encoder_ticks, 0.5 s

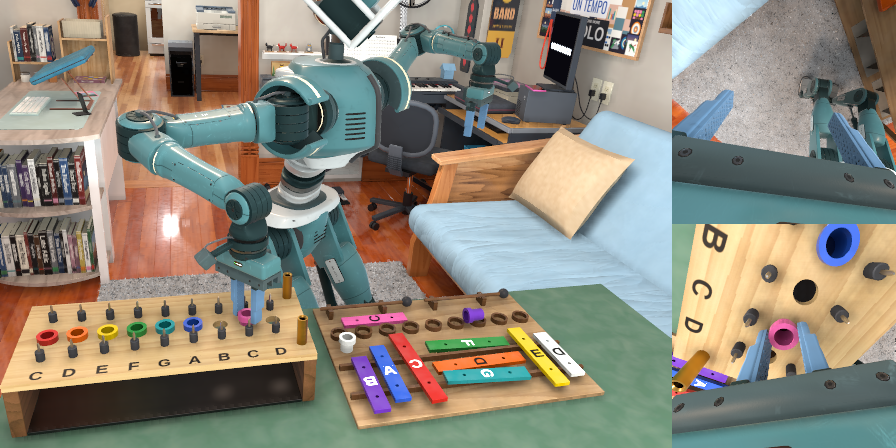R joints 92 121 -102 116 -96 82 -92, 199 -551 127, 0 -1 -100, -100 6 0, 31. L joints 29 113 -16 128 114 -89 29, 282 387 294, 0 0 -100, 0 -100 0, 110. Torso joints 396. Base. Camera 755 -1245 704, -44 80 -41, 86 51 6
3095,3426,889,3365,957,2977,1007,31,2377,3330,1864,3508,3350,1038,2380,110,396,0,0,2048

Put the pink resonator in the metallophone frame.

3101,3425,872,3363,948,2966,1007,25,2377,3330,1867,3506,3352,1035,2380,110,394,0,0,2048
